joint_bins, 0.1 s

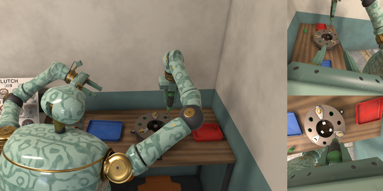R joints 150 48 -109 81 -118 139 -41, 539 -336 274, 0 0 -100, 34 -94 0, 29. L joints 100 39 -52 110 -84 71 142, 488 11 286, 1 -91 -42, -100 0 -1, 52. Torso joints 172. Base. Camera -514 -491 991, 81 22 -55, 27 -96 2

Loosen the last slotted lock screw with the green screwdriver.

124 129 134 129 123 131 168 44 128 128 128 128 128 128 128 121 128 128 128 128
